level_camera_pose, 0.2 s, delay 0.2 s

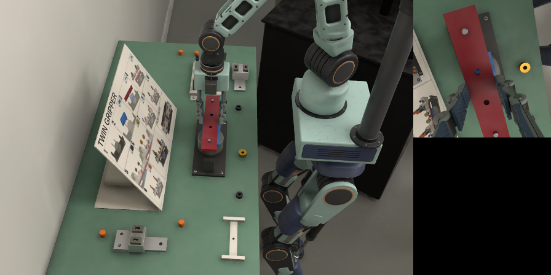R 27 1007 1036, 1 100 -2, 100 -1 -7, 43. Base. Camera 1144, 1 73 69, 100 -1 0
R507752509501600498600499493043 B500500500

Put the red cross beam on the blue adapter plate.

R507753509501600498600499494033
